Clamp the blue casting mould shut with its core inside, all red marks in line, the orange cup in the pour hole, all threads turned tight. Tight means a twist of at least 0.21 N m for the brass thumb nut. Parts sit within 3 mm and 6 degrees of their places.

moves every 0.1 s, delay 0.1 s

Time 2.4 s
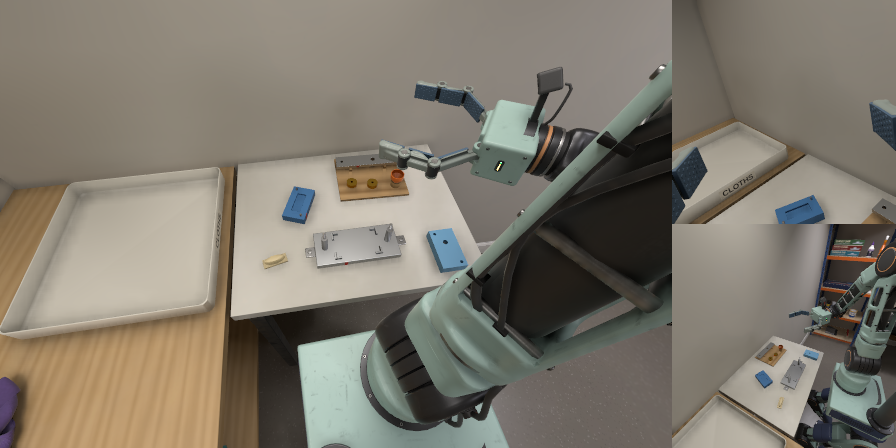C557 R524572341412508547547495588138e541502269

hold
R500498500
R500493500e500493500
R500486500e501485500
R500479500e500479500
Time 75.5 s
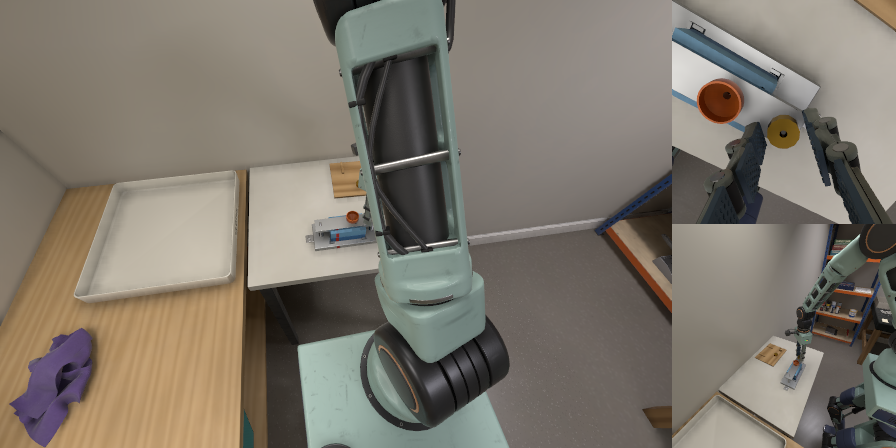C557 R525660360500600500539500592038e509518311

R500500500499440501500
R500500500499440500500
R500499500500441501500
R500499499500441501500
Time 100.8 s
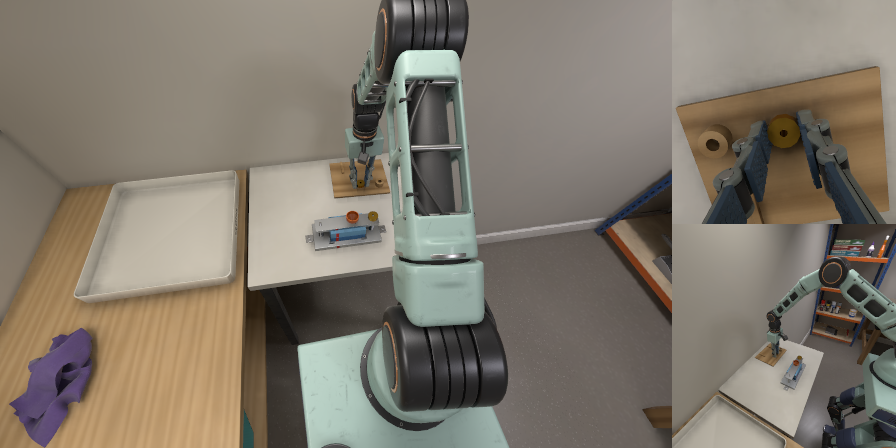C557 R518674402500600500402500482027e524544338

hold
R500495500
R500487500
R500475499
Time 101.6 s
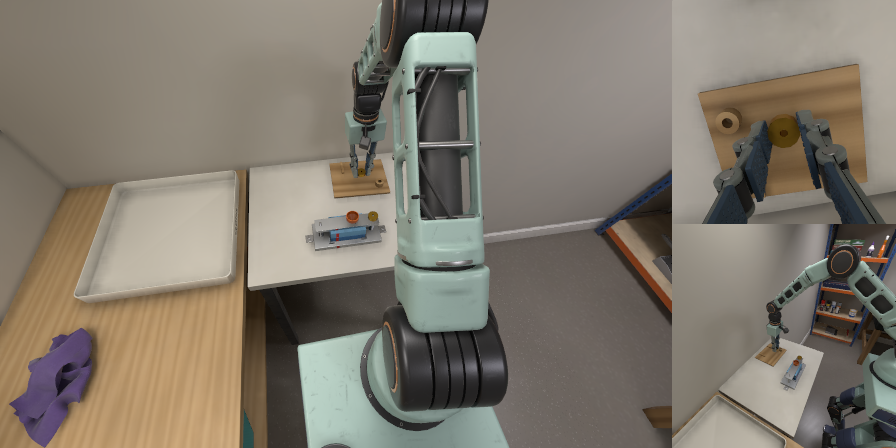C557 R517659401500600500403500476027e525535332

R489483480498454500500
R487494478498450500500
R487496478499449500500
R487495478499449501500e514490490
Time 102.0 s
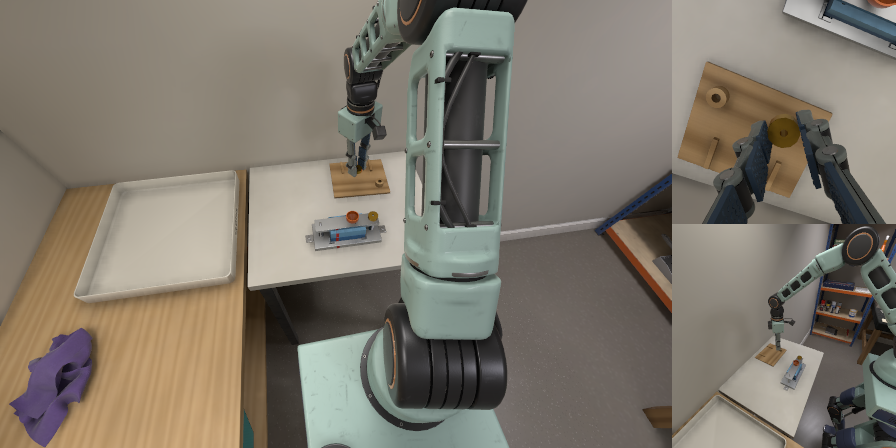C557 R512650392500600500443500418027e529525323

R487495478498449501500e515492491
R487496478498450500500
R486496477499449500500
R487495478499449501500
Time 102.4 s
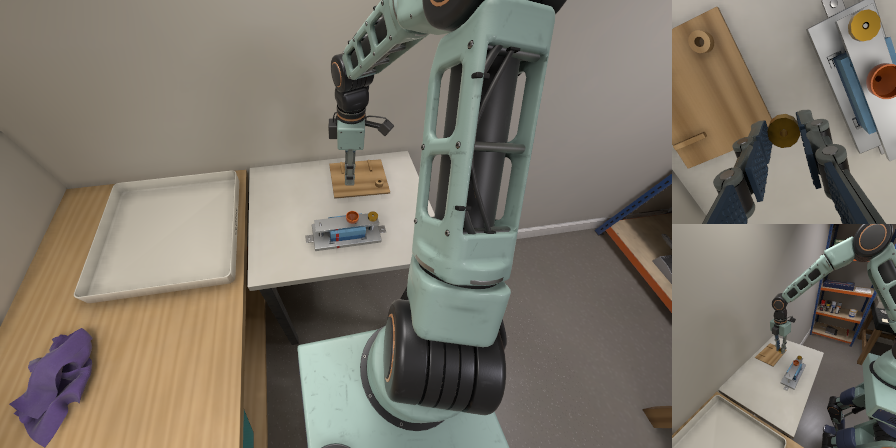C557 R506648383500600500507500400027e533523320

R488495478498449501500
R487496478498449500500
R486496478499448500500
R487495477499449500500
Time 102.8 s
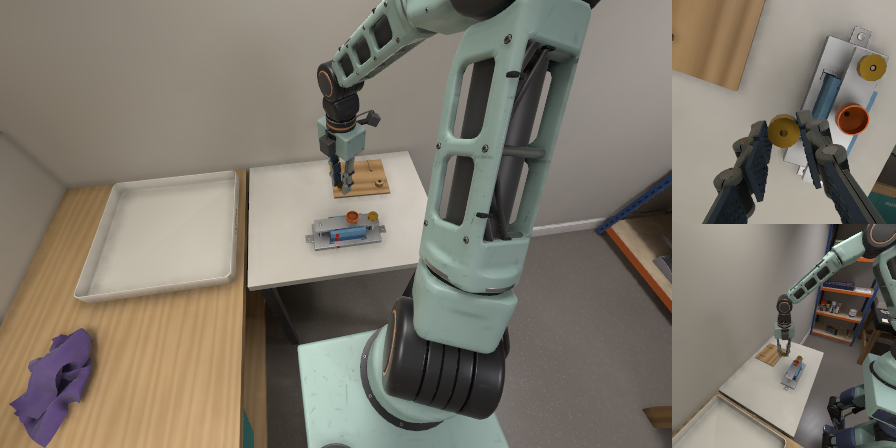C557 R501646374500600500575500433027e537520316

R487495477498449500500
R487496478498449500500
R487496479498449500500
R487496479498450501500e513501498
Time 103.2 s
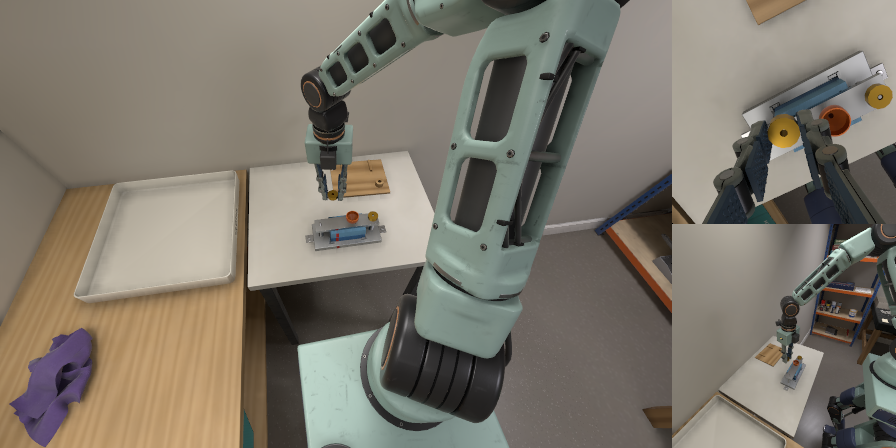C557 R495644364501600501600499504027e541518313

R488497480498454501500e514503500
R491502484499464500500e516508506
R494509491499478500500e513512512
R497510497499490501500e507509510
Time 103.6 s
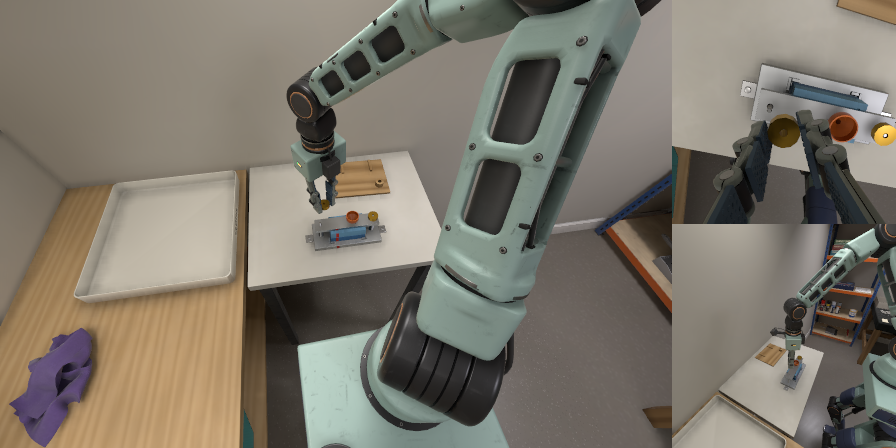C557 R490643355500600501573499568027e547520315

R499506499e502504504
Re500501501
hold
hold
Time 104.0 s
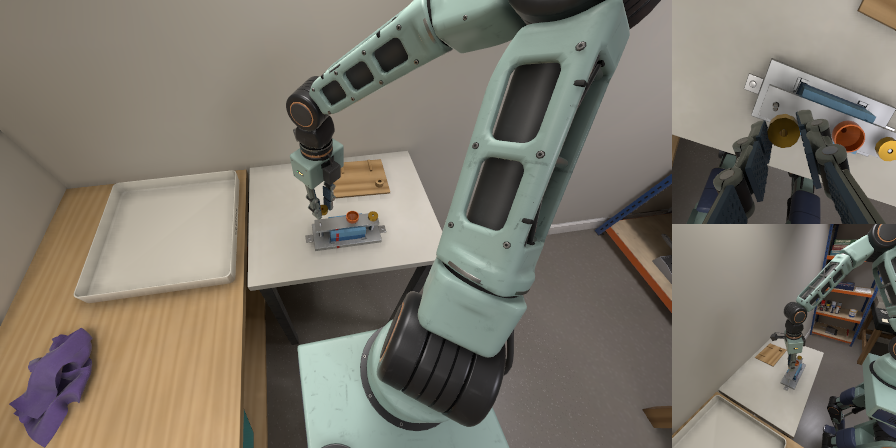C557 R489645354499600500570500572027e548521316

R499505500
R497511499501500500500
R496517499
R495519499
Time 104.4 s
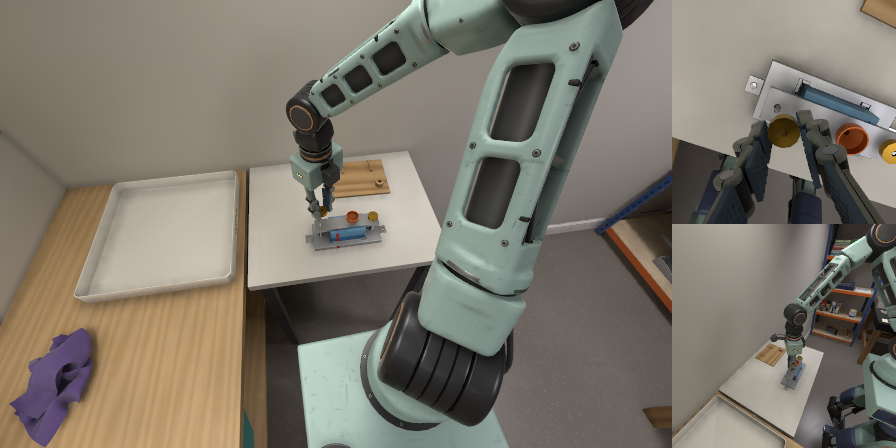C557 R488649354500600500570500572027e546523318

R496516499
R497512499
R499509500
R500509500
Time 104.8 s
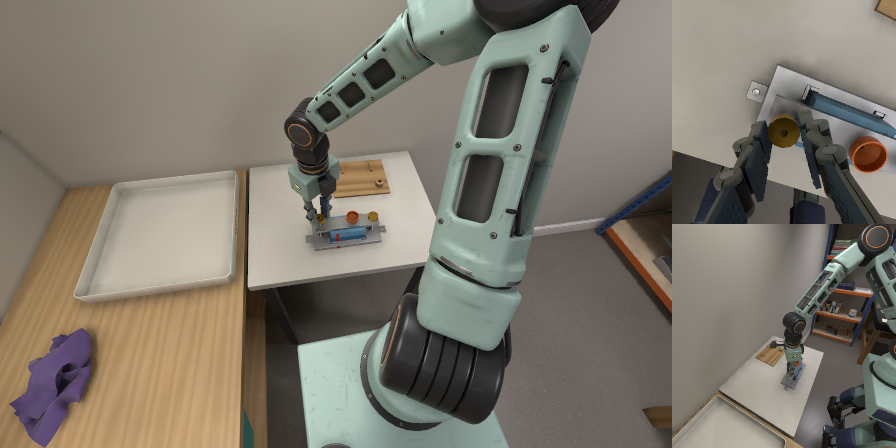C557 R487655353499600500570500571027e544525321

R500510500
R500509500
hold
R499503500
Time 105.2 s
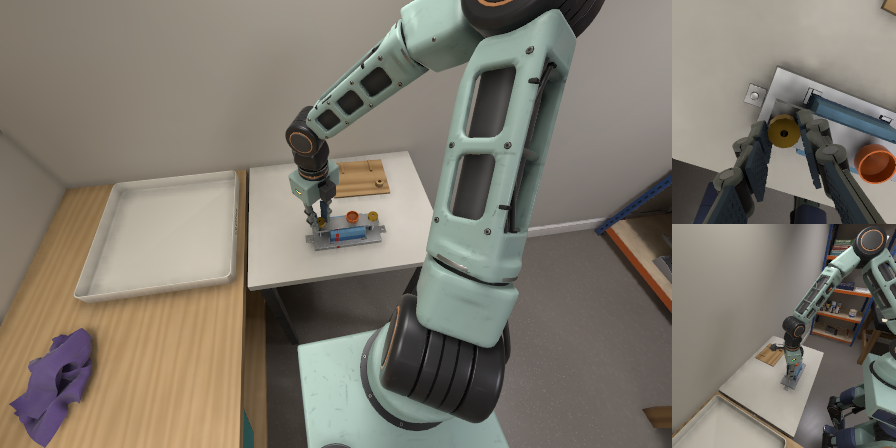C557 R487659354500600501570500571026e543527324

hold
hold
R500502500500524500500
R500500500501548500500
R500500500501558500500
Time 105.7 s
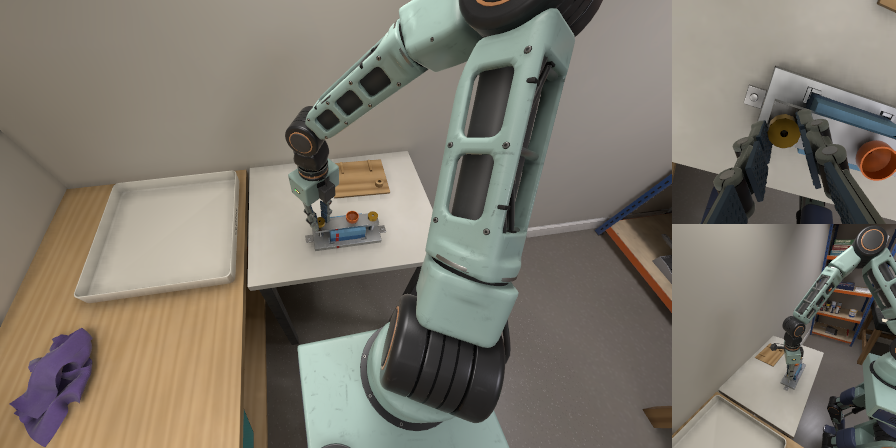C557 R487659354500600500585500553026e540525322

R500500500502559500500
R500499500502559500500
R500499500502558500500
R500499500501559500500
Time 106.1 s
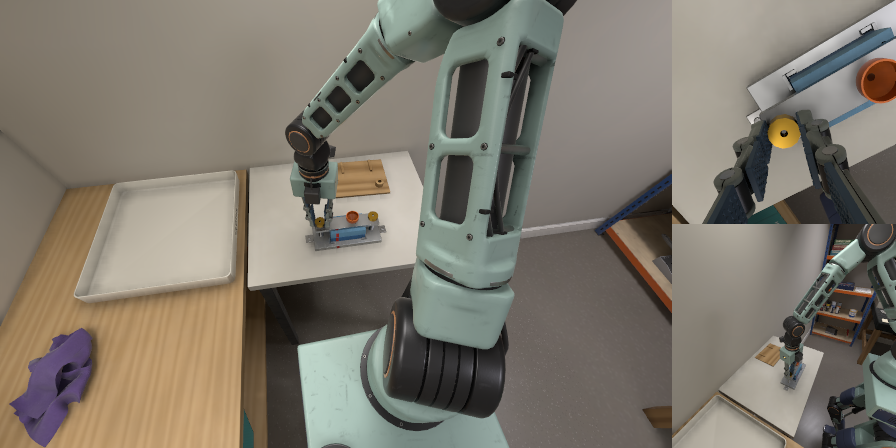C557 R487659354499600500598501479026e534522319

R499499500501559500500
R499499500501559500500
R499499500502559500500
R499498499502558500500
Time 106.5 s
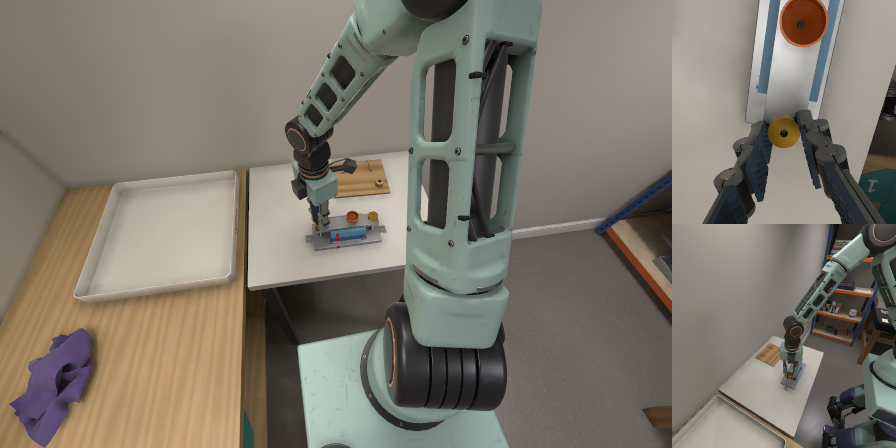C557 R487659354500600500546500411026e525519316

R499498499502559500500
R499498499501558500500
R498498499501558500500
R498498499502559500500
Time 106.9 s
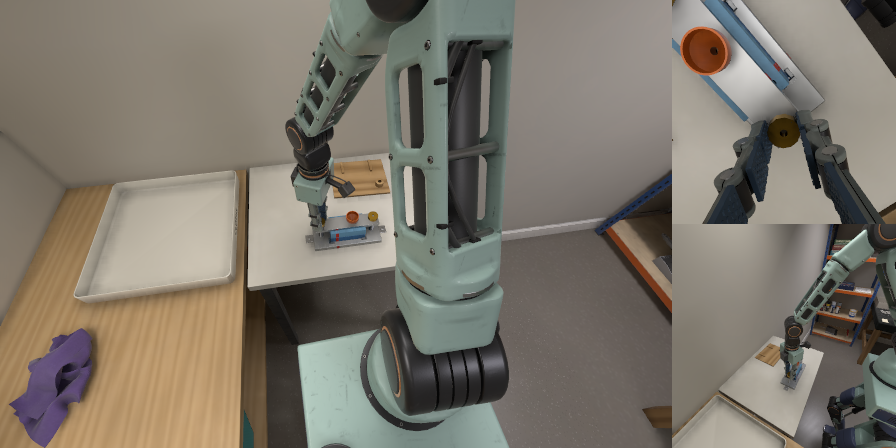C557 R487659354500600500462500408026e518517312

R498497499502554500500
R498497498501534500500
R498497498500513500500
hold
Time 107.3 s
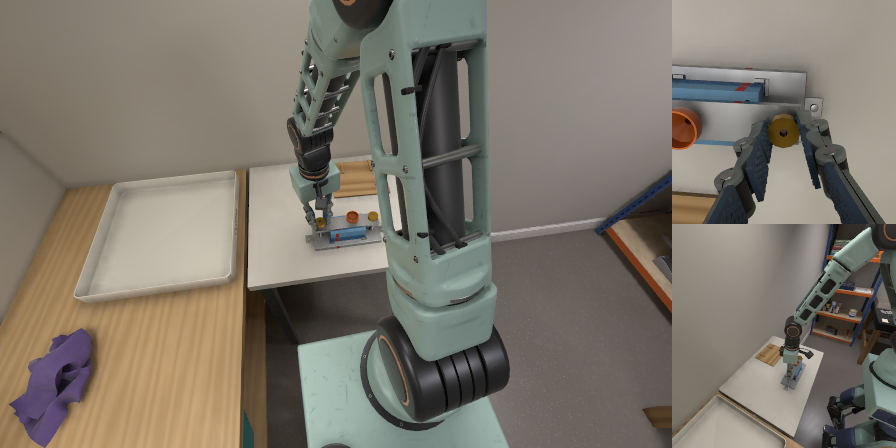C557 R488659354500600500410500457026e512516309

hold
R499499499500523500500
R500500500501548500500
R500501500501558500500
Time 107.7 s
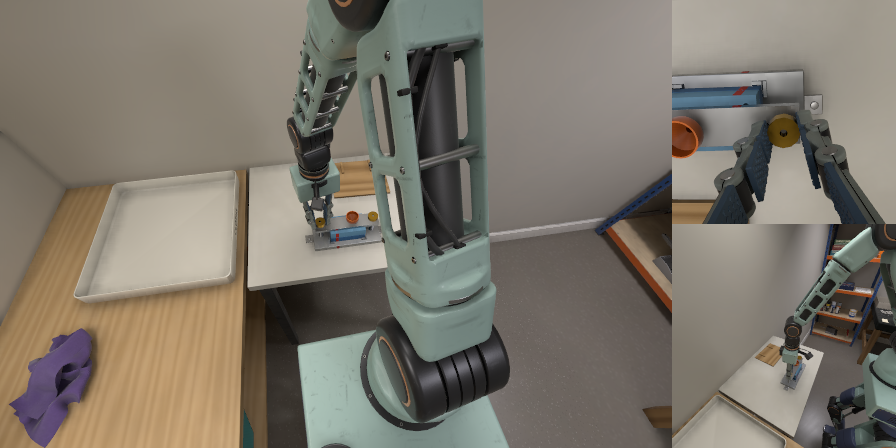C557 R488660354500600500402500482026e509517308

R499501500501559500500
R499501500501558500500
R499501500501558500500
R498501501500559500500
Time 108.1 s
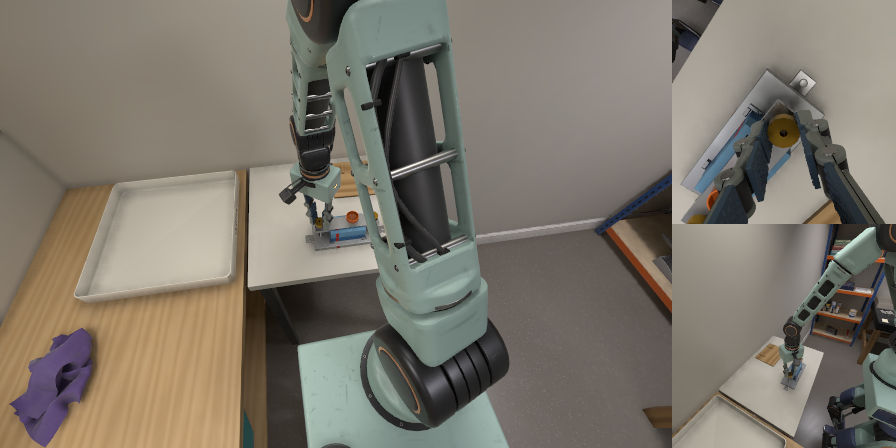C557 R488660354500600501423500564026e501517306

R498501501500559501500
R498501501501559500500
R498501501501559500500
R498502501501558500500
